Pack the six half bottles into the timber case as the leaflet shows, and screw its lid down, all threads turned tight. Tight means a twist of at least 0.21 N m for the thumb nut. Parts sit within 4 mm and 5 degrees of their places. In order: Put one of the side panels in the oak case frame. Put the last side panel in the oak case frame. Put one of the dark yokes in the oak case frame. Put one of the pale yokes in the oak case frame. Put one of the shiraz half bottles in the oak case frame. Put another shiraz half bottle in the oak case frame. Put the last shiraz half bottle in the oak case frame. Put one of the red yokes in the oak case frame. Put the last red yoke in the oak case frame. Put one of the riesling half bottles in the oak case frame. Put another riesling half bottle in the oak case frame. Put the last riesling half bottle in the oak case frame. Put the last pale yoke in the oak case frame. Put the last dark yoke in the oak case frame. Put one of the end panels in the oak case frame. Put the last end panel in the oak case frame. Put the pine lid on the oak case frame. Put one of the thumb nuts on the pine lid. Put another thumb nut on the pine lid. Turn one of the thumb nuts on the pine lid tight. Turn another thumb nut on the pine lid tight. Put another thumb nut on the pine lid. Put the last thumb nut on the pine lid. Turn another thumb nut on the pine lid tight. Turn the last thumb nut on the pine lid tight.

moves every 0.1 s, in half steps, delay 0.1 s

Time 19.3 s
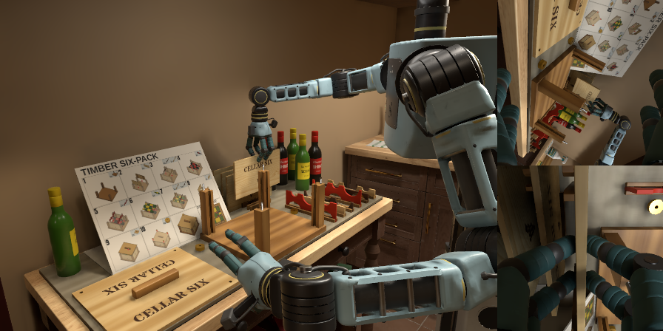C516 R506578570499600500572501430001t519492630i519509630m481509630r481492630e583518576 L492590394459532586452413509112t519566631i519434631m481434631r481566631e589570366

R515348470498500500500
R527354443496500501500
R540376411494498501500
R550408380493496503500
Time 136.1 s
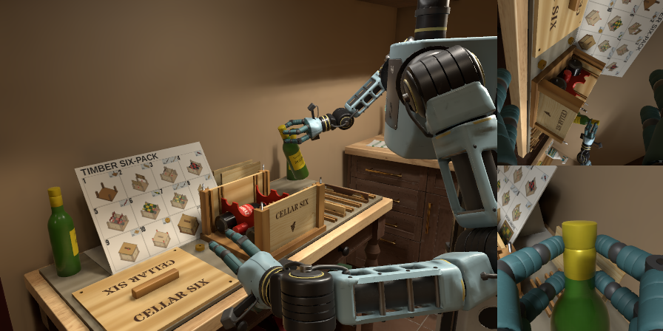C516 R529565579404526491484476596020t518482629i519518630m481518630r481482630e635497571 L492590394459532586452413510112t519566631i519434631m481434631r481566631e588571366

R426484374522480459500
R431488380522480461500
R428488376524482461500
R420490369527482457500
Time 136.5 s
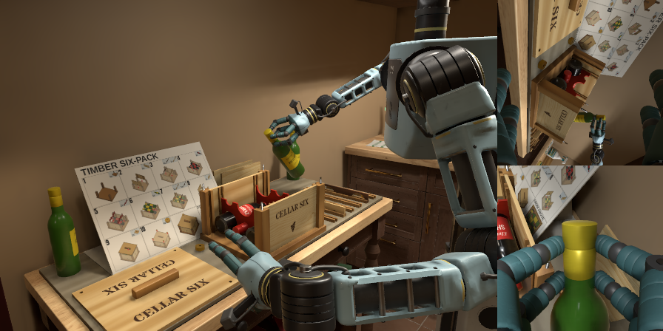C516 R517564559413548485468470590020t518482629i519518630m481518630r481481630e633504574 L492590394459532586452413510112t519566631i519434631m481434631r481566631e588571366

R414492360529482454500
R411492353529482452500e295548522
R411496349532484450500e270538498
R414498348532484448500t500521490r500535479e252518465
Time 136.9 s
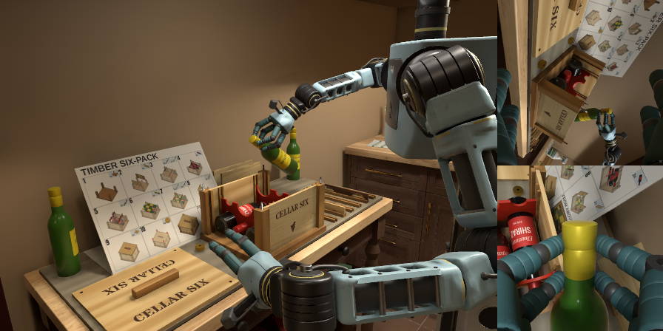C516 R502564536430570485451468581020t519481629i519518630m481518630r481481630e603515580 L492590394459532586452413510112t519566631i519434631m481434631r481566631e588571366

R417504348536488447500
R420510346537490445500
R432530362540494451500
R448552387542496462500
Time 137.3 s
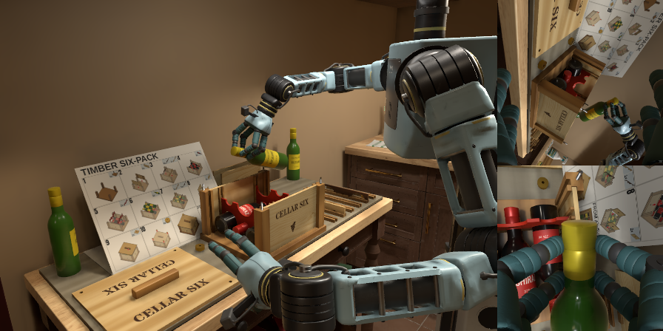C516 R490566517450586493439470573020t519481629i519518630m481518630r481481630e574516572 L492590394459532586452413510112t519566631i519434631m481434631r481566631e589571366

R471570425543498482500
R488574460540500504500
R500570484534500517500e464512456
R505560497529500521500e478510470
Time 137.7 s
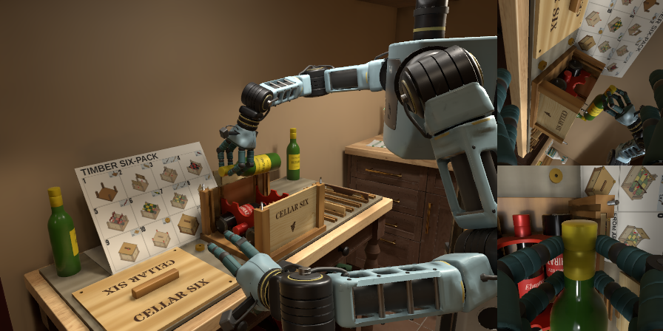C516 R483575502462592511434465566020t519481629i519518630m481518630r481481630e553518555 L492591393459532586452413509112t519566631i519434631m481434631r481566631e589571366

R506542501520500515500e485506480
hold
hold
hold
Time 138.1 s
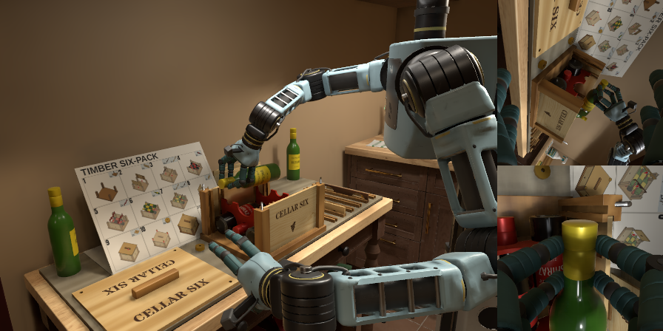C516 R483583502453586521438451561020t519481629i519518630m481517630r481480631e551519552 L492590394459532586452413509112t519566631i519434631m481434631r481566631e589571366

hold
R506496501t500521492r500536478
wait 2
R506496501
R508498503
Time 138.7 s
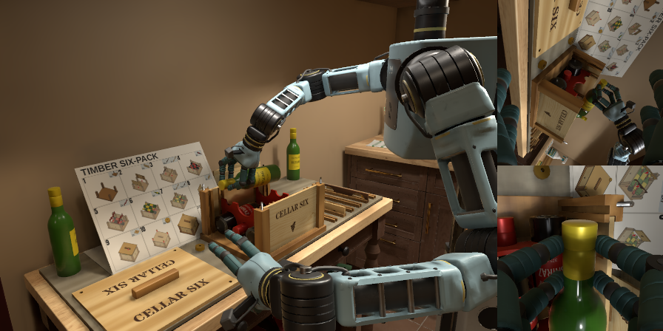C516 R483584502452585521439450561020t519481629i519518630m481517630r481480631e551519552 L492590393459532586452413509112t519566631i519434631m481434631r481566631e589571366

hold
hold
hold
hold
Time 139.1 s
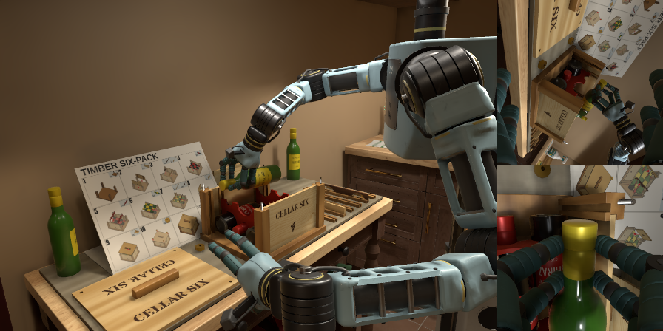C516 R483584503452585521439450561020t519481629i519518630m481517630r481480631e551520553 L492590394459532586452413509112t519566631i519434631m481434631r481566631e589571366

R499512506509498495500
R495530509511496494500
R492546513513496492500i500466480r500537477
R490552513
R493552509
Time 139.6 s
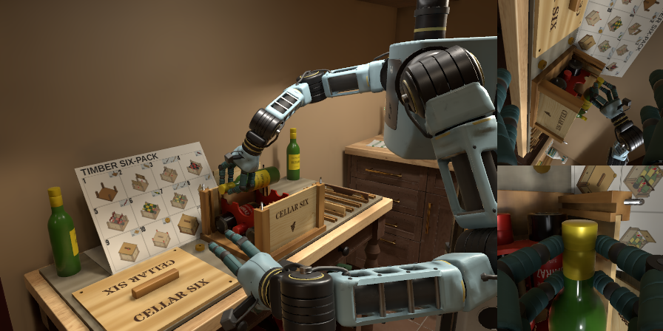C516 R482588504453585523437449559020t519481629i519518630m481517630r481480631e551521551 L492590393459532586452413509112t519566631i519434631m481434631r481566631e589571366

R497548508
R501540506505500497500
R504530503
R506518501
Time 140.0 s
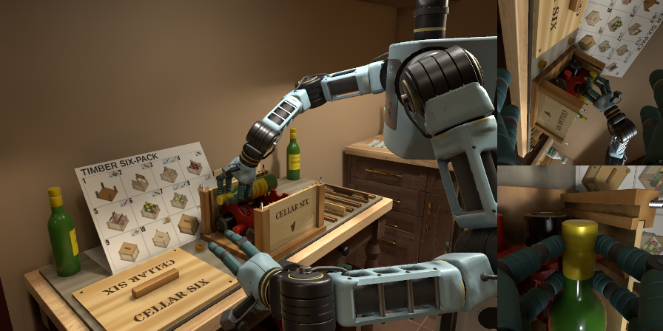C516 R480597505454585525436449558020t519481629i519518630m481517630r481480631e550525549 L492590393459532586452413509112t519566631i519434631m481434631r481566631e589571366

hold
hold
hold
R504500501t500511497i500481493m500481492r500521491
Rt500499500i500499500m500499500r500499500
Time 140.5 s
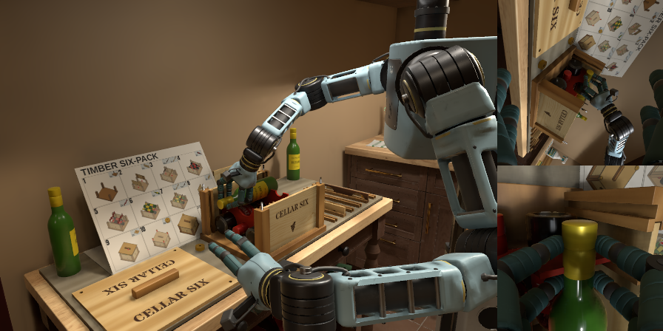C516 R481599505454585525436449557021t519481629i519518630m481517630r481480631e550526548 L492590393459532586452413509112t519566631i519434631m481434631r481566631e589571366

Rt500498500i500502500m500502500r500498500
Rt500498500r500498500
hold
R502498500
R504496501
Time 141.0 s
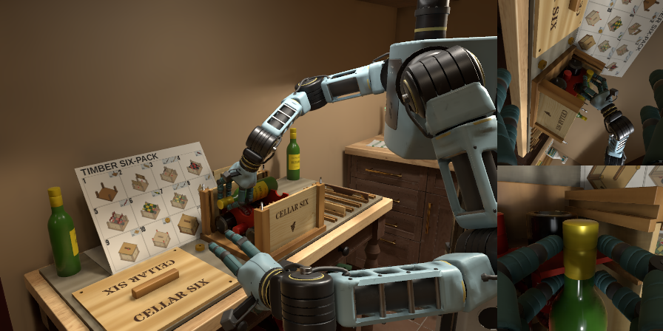C516 R481599505455586526436449557026t519479629i519521630m481520631r481478631e549526548 L492591393459532586452413509112t519566631i519434631m481434631r481566631e589571366

R506494501
R513478496
R522460491
R526432488t500501500
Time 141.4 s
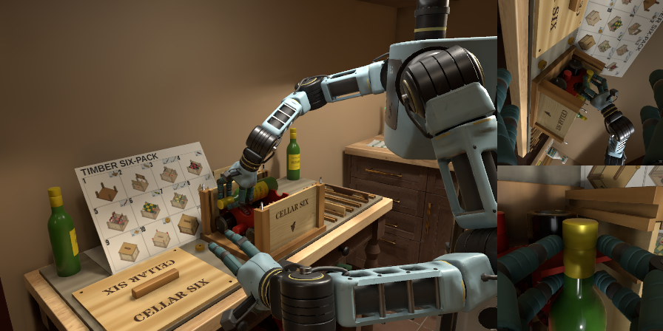C516 R481598505455586526435449557026t519479629i519521630m481520631r481477631e549525548 L492591393459532586452413509112t519566631i519434631m481434631r481566631e589571366

R526416488i500501500m500501500
R520416491t500499501i500502500m500504500r500499500
R513428496t500498501i500503501
R506452499t500497501m500504500
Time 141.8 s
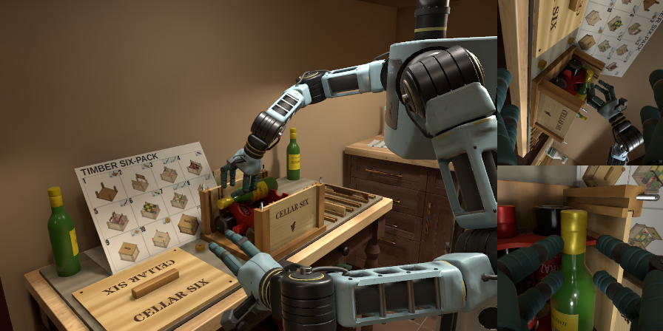C516 R485587503455586526436449557026t519479629i519521630m481521630r481477631e550520551 L492590393459532586452413509112t519566631i519434631m481434631r481566631e589571366

Ri500502501r500499500
hold
hold
hold
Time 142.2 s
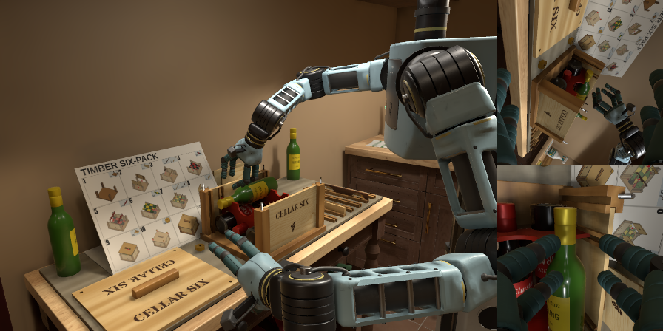C516 R485582503455586526435449557031t519476630i519524631m481524631r481476631e550518551 L492590393459532586452413509112t519566631i519434631m481434631r481566631e589571366

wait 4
R502498500
hold
hold
R501486520493494505500t500497500i500503500m500503500r500497500
R504472543486490512500
R516458583475486519500
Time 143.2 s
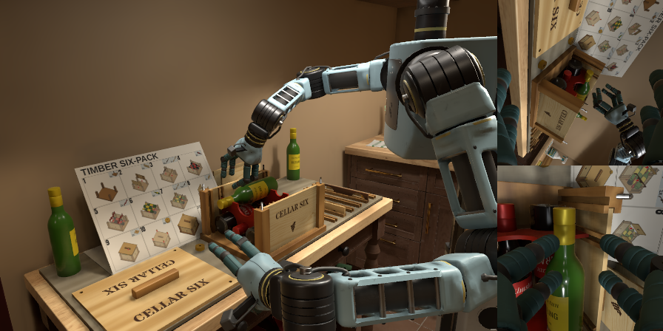C516 R485581503454585524435449557034t519475630i519525631m481526631r481475631e550518552 L492591393459532586452413509112t519566631i519434631m481434631r481566631e589571366

R533452616468486522500
R553456643464492525500
R570464656462498527500
R582474658461506529500
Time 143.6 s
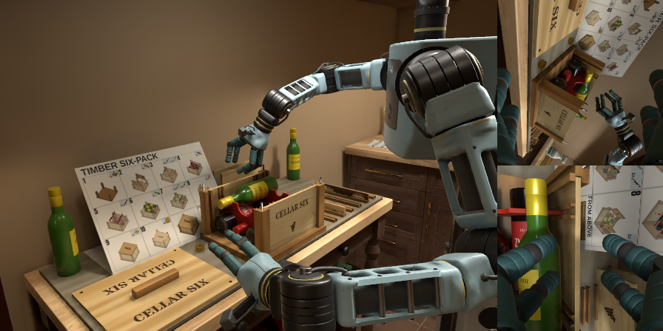C516 R489574520444582507437452561037t519473630i519527631m481527631r481473631e568515569 L492590394459532586452413509112t519566631i519434631m481434631r481566631e589571366

R588482659463512529500
R592490657465516531500
R596494658467520531500
R598498656469524534500
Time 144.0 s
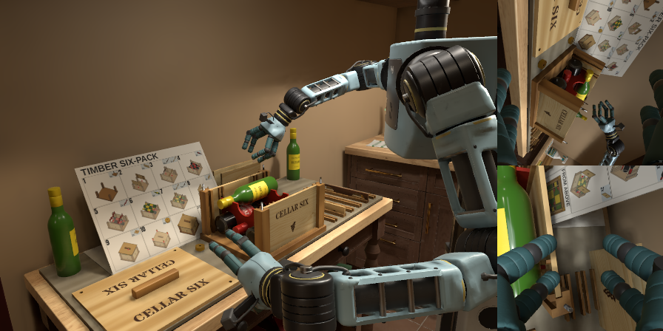C516 R502572544432573495448456573037t519473630i519527631m481527631r481473631e602514580 L492590394459532586452413509112t519566631i519434631m481434631r481566631e589571366

R600502654471528534500
R598506646472530536500e627472460
R593508635475532535500e590454463
R580506617481530532500e544436476
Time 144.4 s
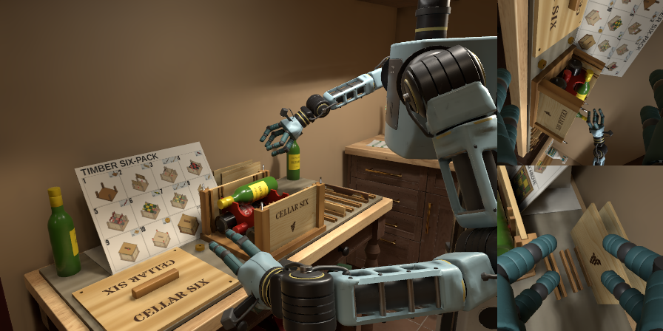C516 R518572570418557495469463588037t519473630i519527631m481527631r481473631e632509574 L492590394459532586452413509112t519566631i519434631m481434631r481566631e588571366

R567506595486526526500e512432488
R553504581491522523500e499446494
R548504574491520521500e497464495
R560508586488524527500e505484495
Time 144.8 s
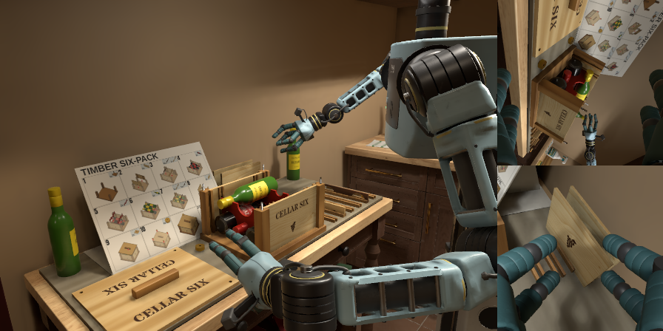C516 R526573583411546501484466593037t519473630i519527631m481527631r481473631e634501573 L492590394459532586452413509112t519566631i519434631m481434631r481566631e588571366

R579514605485530534500
R595518625484538542500
R605522635485542548500
R607524639486546553500
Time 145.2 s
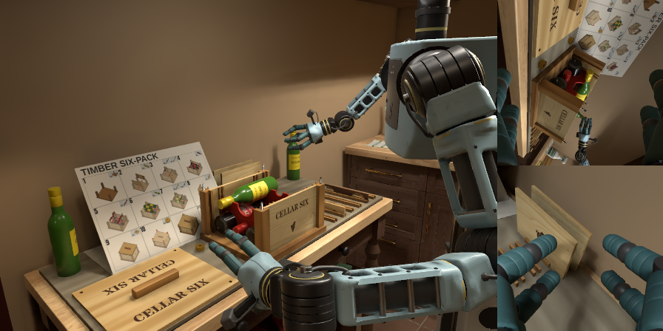C516 R537575599406531513504473596037t519473630i519527631m481527631r481473631e634499572 L492590394459532586452413509112t519566631i519434631m481434631r481566631e588571366

R607526639487550557500
R603528635491552559500
R596528628493554560500
R577524611496548556500
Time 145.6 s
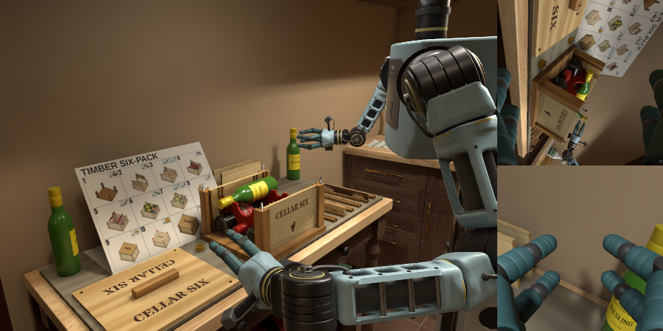C516 R553578622406504535534487593037t519473630i519527631m481527631r481473631e630507575 L492590394459532586452413509112t519566631i519434631m481434631r481566631e588571366

R549518592499542548500
R512510569501530535500
R482506550501518520500
R473502532
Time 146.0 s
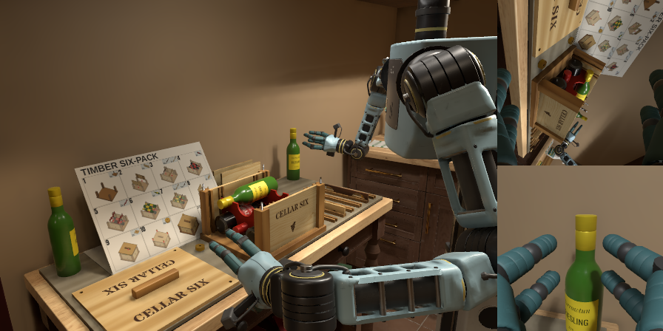C516 R560581638417482553554499584037t519473630i519527631m481528631r481473631e617521578 L492590394459532586452413510112t519566631i519434631m481434631r481566631e588571366

hold
hold
hold
hold
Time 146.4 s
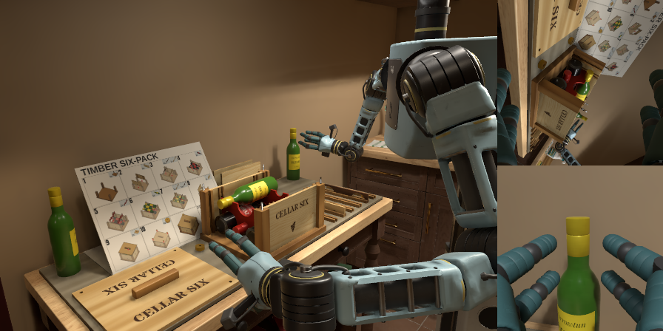C516 R558581640419481555556500583037t519473630i519527631m481527631r481473631e615523578 L492590394459532586452413510112t519566631i519434631m481434631r481566631e588571366

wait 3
R499498496
R499498494
hold
hold
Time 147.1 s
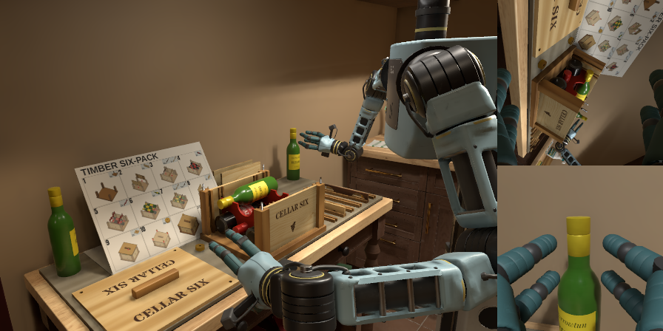C516 R557581640419481555556500583037t519473630i519527631m481527631r481473631e615523578 L492590394459532586452413509112t519566631i519434631m481434631r481566631e588571366

hold
R487498506
R473498516
R458498526
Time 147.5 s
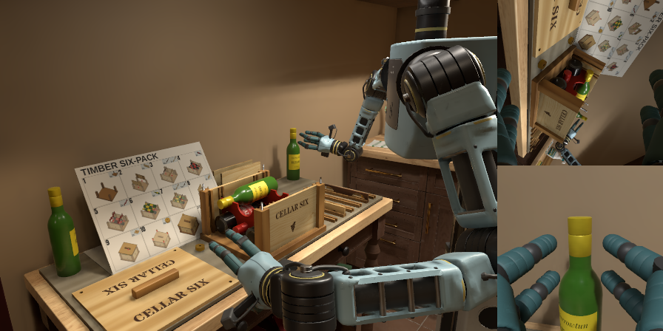C516 R557581640419481555556500583037t519473630i519527631m481527631r481473631e615523578 L492590394459532586452413509112t519566631i519434631m481434631r481566631e588571366

R451498531
R453498531
R460498526500502500500
R475496517
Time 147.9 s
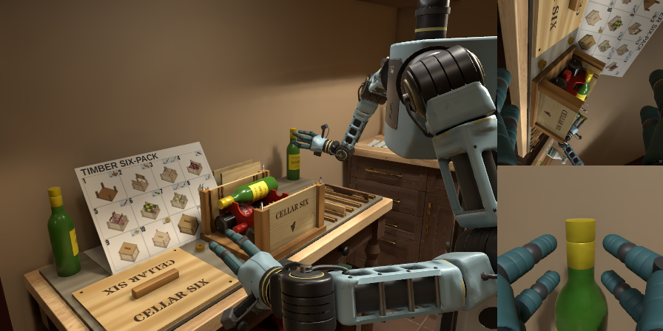C516 R549581645419481555556500583037t519473630i519527631m481527631r481473631e611526578 L492590394459532586452413510112t519566631i519434631m481434631r481566631e588571366

hold
hold
hold
R500498498
hold
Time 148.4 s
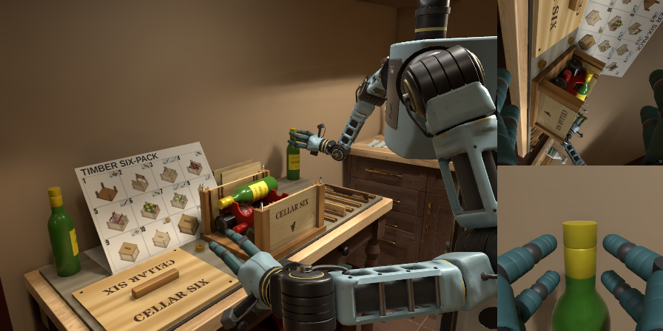C516 R547581647419481556557500582037t519473630i519527631m481527631r481473631e609528578 L492590394459532586452413509112t519566631i519434631m481434631r481566631e588571366

Rt500505500i500494500m500495500r500506500
Rt500511500i500488500m500489500r500512500
Rt500511500m500489500r500512500
Rt500504501i500495500m500494501r500505500
Rt500503499i500491497m500494498r500507498
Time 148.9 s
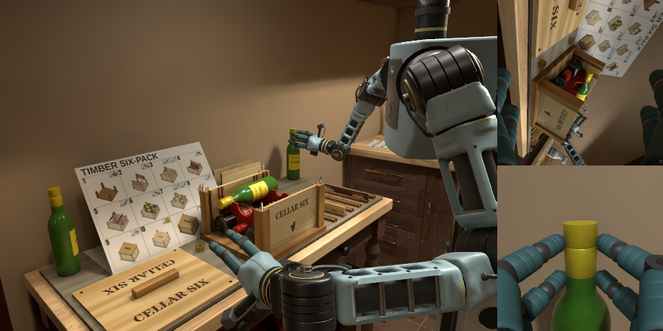C516 R547581647419481556557500582023t519481631i519521632m481521631r481481632e609528578 L492590394459532586452413510112t519566631i519434631m481434631r481566631e588571366

Rt500514494i500475489m500478490r500522490
Rt499524488i500463479m500465480r500535480
Rt499526487i500461476m500463478r500538477
R500494498t500525487r500537477
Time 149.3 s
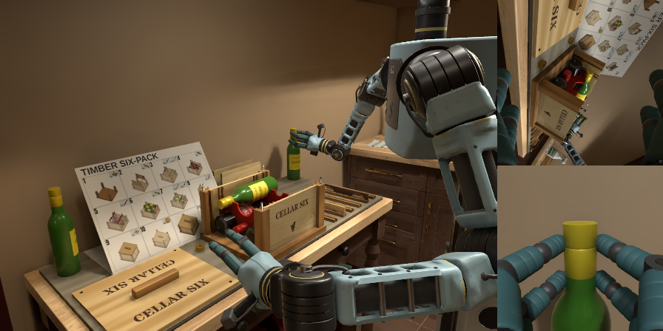C516 R547581647419481556557500582020t519482630i519519631m481519631r481482631e609528577 L492590394459532586452413510112t519566631i519434631m481434631r481566631e588571366

R500478498500498498500t500524488i500461476
R499458492499496496500
R490452456499484482500
R479456410499472467500
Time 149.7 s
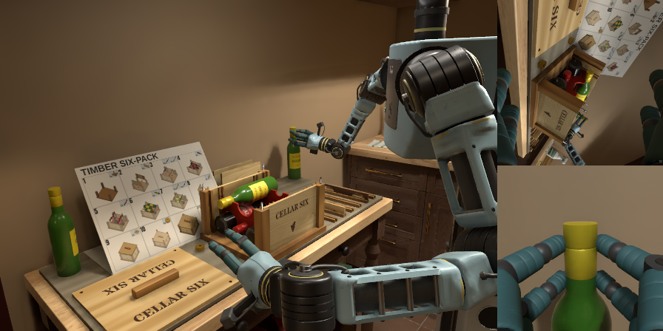C516 R546578646418484554555499584020t519482630i519519631m481519631r481483631e613523578 L492590394459532586452413510112t519566631i519434631m481434631r481566631e588571366

R467466366501460456500
R459472342501456450500e598418480
R452478333502454448500e589434473
R451482329502454448500
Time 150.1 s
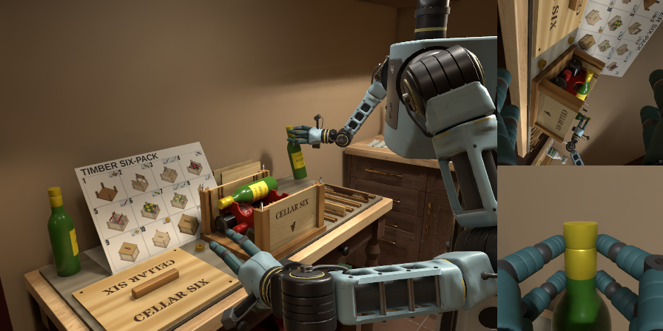C516 R541575628408503539539490592020t519482630i519519631m481519631r481483631e624513577 L492590394459532586452413509112t519566631i519434631m481434631r481566631e588571366

R451484329502454448500
R451484327502454448500
R451484327502456448500
R453486329501458450500
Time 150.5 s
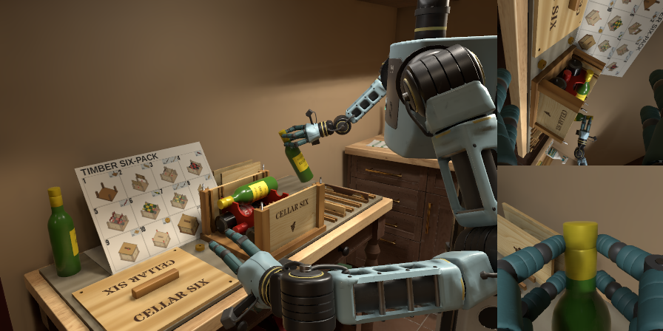C516 R533574602406528518514483598020t519482630i519519631m481519631r481482631e635504573 L492590394459532586452413510112t519566631i519434631m481434631r481566631e588571366

R458488348501464454500e517502492
R464490363500466460500e521540493
R469490382499472465500e517552496
R474490393500474470500
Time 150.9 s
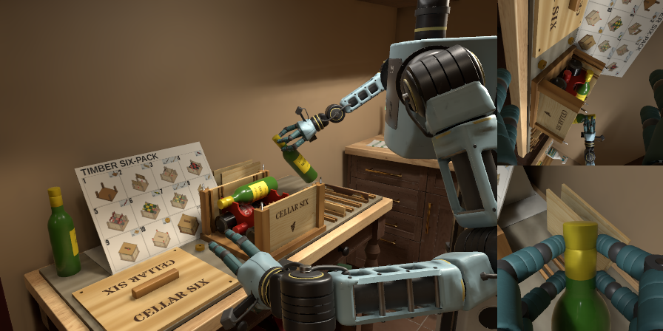C516 R526573578414552500489483598020t519482630i519519631m481519631r481482631e639506571 L492590394459532586452413510112t519566631i519434631m481434631r481566631e588571366

R474490401500478470500
R474492405502478470500
R467492394501476466500
R463492379502474462500
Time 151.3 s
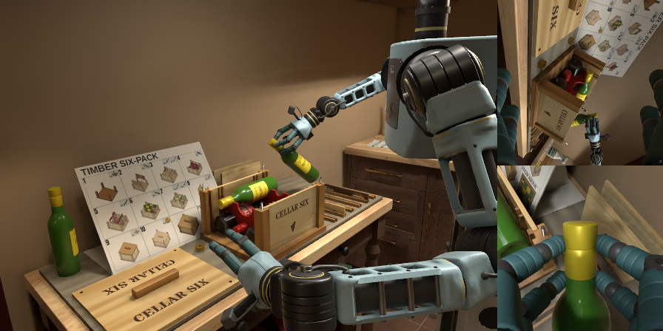C516 R523573565422562491477485596020t519482630i519519631m481519631r481482631e637509572 L492590394459532586452413510112t519566631i519434631m481434631r481566631e588571366

R460490361502472458500
R456488346501468454500
R455488342501468452500
R455488342501468452500
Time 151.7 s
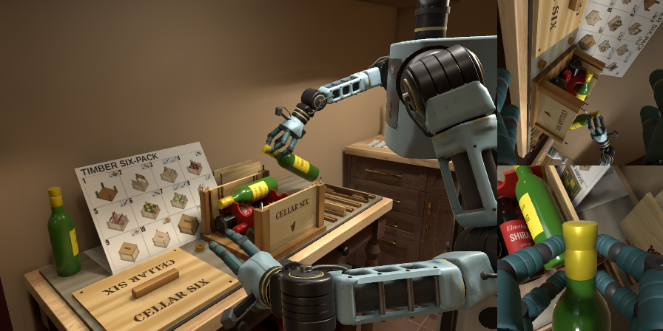C516 R515572541442579479458493590020t519482630i519519631m481519631r481482631e617512579 L492590394459532586452413510112t519566631i519434631m481434631r481566631e588571366

R458488346503468454500e310510498
R460488348503470454500e307500479
R460488348503470454500
R460488346503470454500
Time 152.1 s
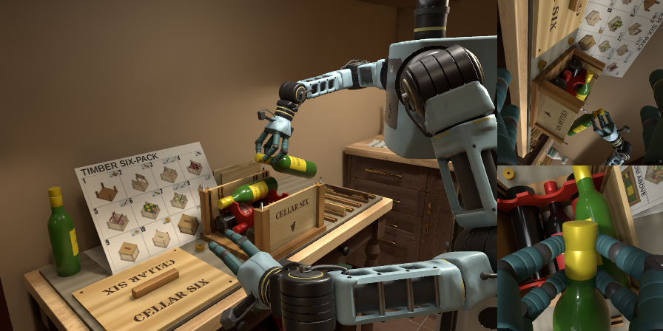C516 R509572520463589472445503583020t519482630i519519631m481519631r481482631e596514579 L492590394459532586452413510112t519566631i519434631m481434631r481566631e589571366

R460490348505470456500t500523489m500463477
R461490355505472456500
R467498372501472456500
R472510389495474455500
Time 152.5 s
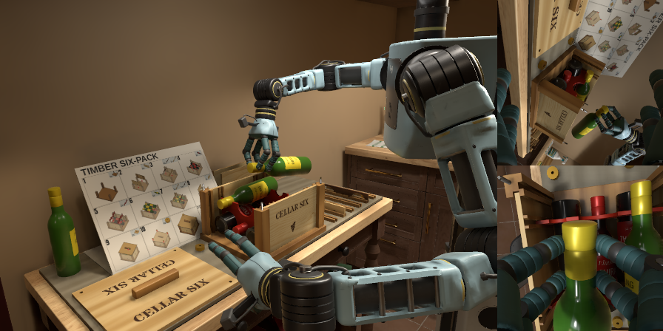C516 R503572497489595470435516574020t519482630i519518631m481519631r481482631e568514569 L492590394459532586452413509112t519566631i519434631m481434631r481566631e589571366

R482530420486480456500
R491550454478488458500
R499558482475494464500
R502558498476498470500
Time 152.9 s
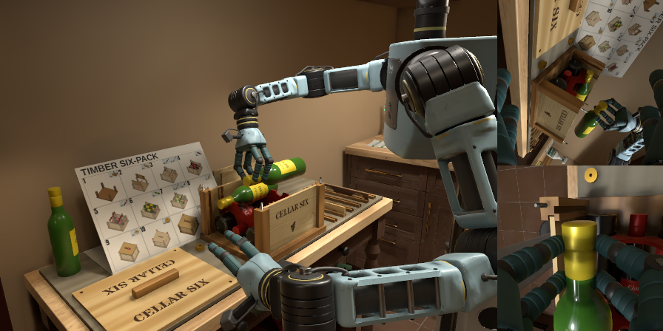C516 R500577484513592462433537565020t519482630i519518631m481519631r481483631e553518555 L492591393459532586452413509112t519566631i519434631m481434631r481566631e589571366

R504542503483500479500
hold
hold
hold
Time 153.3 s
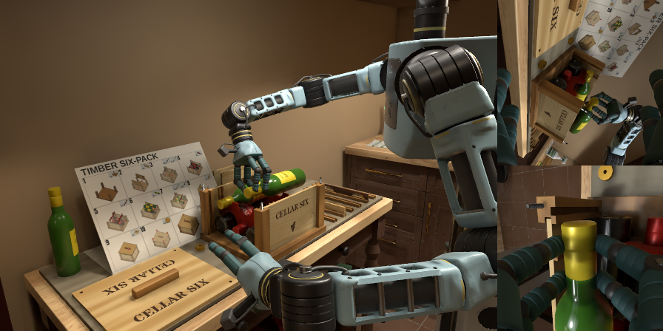C516 R501584484523585453437550559020t519482630i519518631m481520631r481483631e552525552 L492590394459532586452413509112t519566631i519434631m481434631r481566631e589571366

hold
R504496503i499462477m499462476
hold
R504496503505500497500
R506502501507502495500
R510518498509504493500
